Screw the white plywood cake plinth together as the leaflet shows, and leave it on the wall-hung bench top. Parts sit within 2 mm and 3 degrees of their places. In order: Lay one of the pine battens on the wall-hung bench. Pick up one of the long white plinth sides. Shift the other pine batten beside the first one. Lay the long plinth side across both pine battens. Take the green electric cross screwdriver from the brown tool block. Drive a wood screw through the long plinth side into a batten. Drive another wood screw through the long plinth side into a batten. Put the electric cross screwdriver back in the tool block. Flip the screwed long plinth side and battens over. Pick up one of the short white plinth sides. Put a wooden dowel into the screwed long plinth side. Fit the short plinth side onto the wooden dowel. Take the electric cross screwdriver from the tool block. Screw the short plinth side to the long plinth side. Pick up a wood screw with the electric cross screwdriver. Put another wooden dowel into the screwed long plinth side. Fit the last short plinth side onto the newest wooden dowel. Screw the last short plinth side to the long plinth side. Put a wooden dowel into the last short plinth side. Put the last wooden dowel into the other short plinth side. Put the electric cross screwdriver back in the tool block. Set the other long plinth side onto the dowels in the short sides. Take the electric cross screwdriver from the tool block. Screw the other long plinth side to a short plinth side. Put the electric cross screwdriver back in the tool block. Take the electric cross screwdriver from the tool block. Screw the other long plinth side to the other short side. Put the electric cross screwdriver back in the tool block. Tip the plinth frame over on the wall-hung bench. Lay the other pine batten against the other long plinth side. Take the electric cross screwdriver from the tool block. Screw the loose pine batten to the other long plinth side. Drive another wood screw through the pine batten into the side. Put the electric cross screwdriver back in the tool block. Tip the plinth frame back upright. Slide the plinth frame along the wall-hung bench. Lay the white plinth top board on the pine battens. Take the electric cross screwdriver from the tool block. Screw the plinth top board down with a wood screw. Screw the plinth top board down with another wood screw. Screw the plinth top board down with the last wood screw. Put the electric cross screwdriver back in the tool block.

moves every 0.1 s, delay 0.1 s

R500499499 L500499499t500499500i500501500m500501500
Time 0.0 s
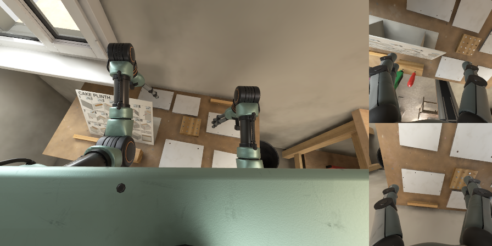C565 R554670329500600500400500501126t500425646i512574647m488574647e552627251 L448649356500600500600500499126t500575645i512426647m488426647e447617281

L495500499500499500500t500491500i500509500m500509500
L486501499499497500500t500488500i500512500m500512500
L475504498499494500500t500489500i500511500m500511500
L466506498498491499500t500492500i500511500m500511500
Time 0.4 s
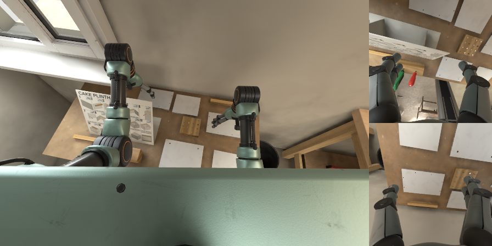C565 R554670329500600500400500501126t500425646i512574647m488574647e552627251 L442650356500600499600500504109t500564646i512437647m488437647e441617281

L458508497498490498500t500493500i500511500m500511500
L452509497500489496500t500494500i500511500m500511500
L448510495501488494500t500494500i500511500m500511500
L447509494502487492500t500493500i500511500m500511500
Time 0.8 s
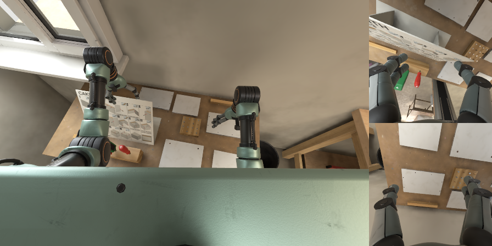C565 R554670329500600500400500501126t500425646i512574647m488574647e552627251 L426654355504600498598496518091t500557646i512448647m488448647e428616280

L448507493503486491500t500493500i500511500m500511500
L448504492504485491500t500492500i500511500m500511500
L450501491504484492500t500492500i500512500m500512500
L451498491504483493500t500491500i500505500m500505500
